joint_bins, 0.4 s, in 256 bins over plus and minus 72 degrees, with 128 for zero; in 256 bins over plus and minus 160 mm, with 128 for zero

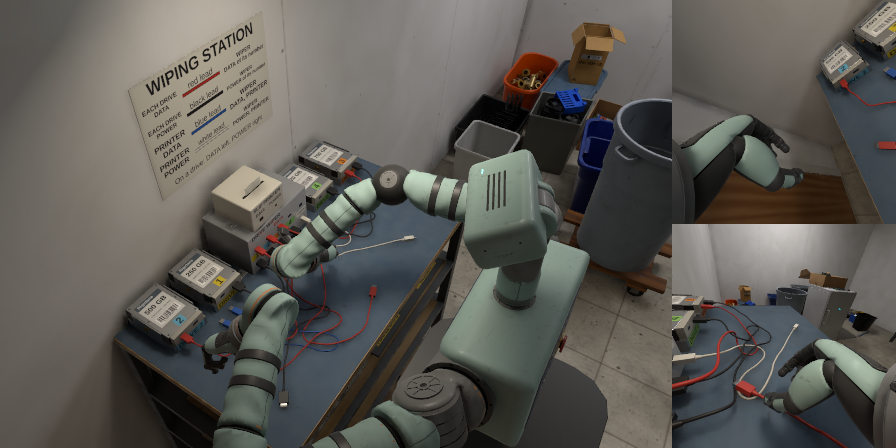R joints 97 17 -109 66 139 -133 -100, 517 -139 58, 44 -41 -80, -68 -73 0, 16, tips 13 19 104, 13 59 105, 6 36 63. L joints 68 83 -45 131 112 -131 128, 421 314 232, -7 16 -98, -91 -42 0, 16, tips 13 -19 104, 13 -59 105, 6 -36 62. Torso joints 287. Base. Camera -25 628 1132, 38 -59 -71, -84 -54 0

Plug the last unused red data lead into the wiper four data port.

119 135 135 126 106 140 122 49 128 129 128 128 128 128 128 128 128 128 128 128 128 128 128 128 51 128 128 128 128 128 128 128 128 128 128 128 128 128
